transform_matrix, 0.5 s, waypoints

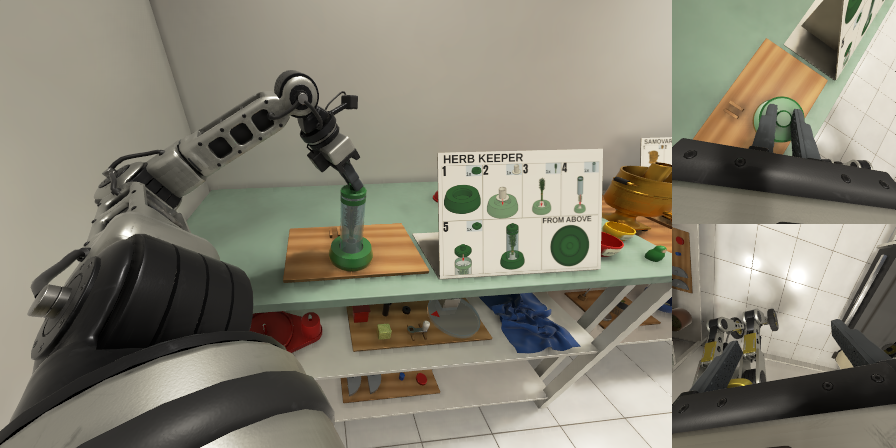R 296 -359 254, 0 0 -100, 0 -100 0, 110. L 394 457 224, 55 -7 -83, -13 -99 0, 18. Base. Head 56 33. Camera 90 74 433, 47 70 -55, 83 -56 0
right matrix: 1.000 -0.001 0.000 0.296 -0.001 -1.000 -0.002 -0.359 0.000 0.002 -1.000 0.254; gripper: 0.110
left matrix: 0.827 -0.128 0.548 0.394 -0.107 -0.992 -0.069 0.457 0.552 -0.002 -0.834 0.224; gripper: 0.018
base: 0.000 0.000 0.000
head: 0.979 0.578

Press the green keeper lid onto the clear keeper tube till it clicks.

left matrix: 0.830 -0.127 0.543 0.394 -0.107 -0.992 -0.069 0.457 0.548 -0.001 -0.837 0.210; gripper: 0.000
